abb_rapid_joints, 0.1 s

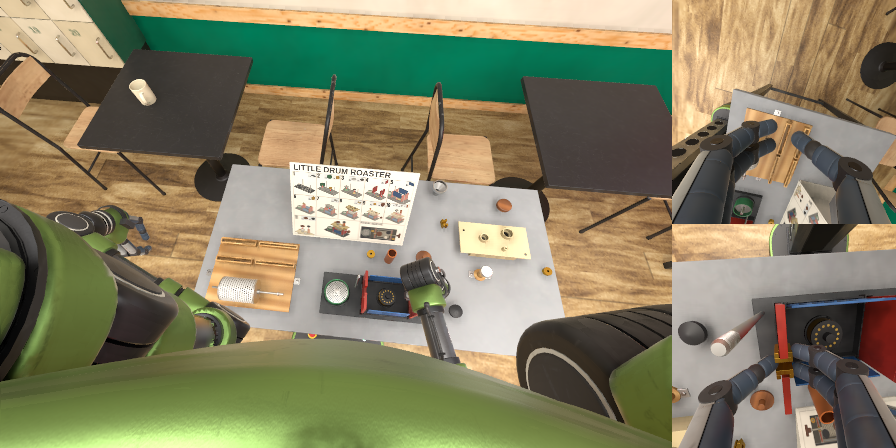R joints -13 -28 112 -35 -92 -77, 267 -231 117, -1 7 -100, -1 100 7, 13, tips 0 -15 145, 12 16 146, -12 15 146. L joints 64 -1 117 31 -89 134, 306 557 283, 0 0 -100, 98 19 0, 15, tips 0 17 145, 12 -16 147, -12 -16 147. Torso joints 833. Base. Camera 90 7 1007, 40 4 -91, 10 -100 0
T_ROB_R: MoveAbsJ [-12.8,-28.2,112.1,-34.8,-92.4,-76.9], vmax, fine, tool0;
T_ROB_R: g_MoveTo 13.0;
T_ROB_R: Set_thumb [0.0,-14.8,145.4];
T_ROB_R: Set_index [11.5,15.6,146.3];
T_ROB_R: Set_middle [-11.5,15.0,146.5];
T_ROB_L: MoveAbsJ [64.3,-0.8,116.5,31.2,-89.2,133.5], vmax, fine, tool0;
T_ROB_L: g_MoveTo 15.2;
T_ROB_L: Set_thumb [0.0,16.6,145.1];
T_ROB_L: Set_index [11.5,-15.7,146.7];
T_ROB_L: Set_middle [-11.5,-15.6,146.9];
Set_torso [833.0];
Set_base [0.0,0.0,0.0];

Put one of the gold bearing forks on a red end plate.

T_ROB_R: MoveAbsJ [-12.9,-28.1,112.0,-34.7,-92.5,-76.9], vmax, fine, tool0;
T_ROB_R: g_MoveTo 17.5;
T_ROB_R: Set_thumb [0.0,-17.3,145.4];
T_ROB_R: Set_index [11.5,18.6,146.2];
T_ROB_R: Set_middle [-11.5,18.0,146.4];
T_ROB_L: Set_thumb [0.0,16.4,145.0];
T_ROB_L: Set_index [11.5,-15.8,146.7];
T_ROB_L: Set_middle [-11.5,-15.5,147.0];
Set_base [-0.1,-0.1,0.0];
